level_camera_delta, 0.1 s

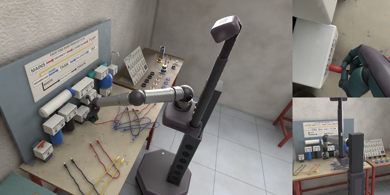R -313 1108 1029, -61 72 -34, 37 64 68, 0, tips 13 45 103, 18 59 108, 7 44 66, -10 42 58, -22 41 52. Base. Camera 1161, 9 62 78, 99 -14 0

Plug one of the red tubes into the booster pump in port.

R504495501500500500512t504481504i499508500m500501506r500499505l500499504 B500500500
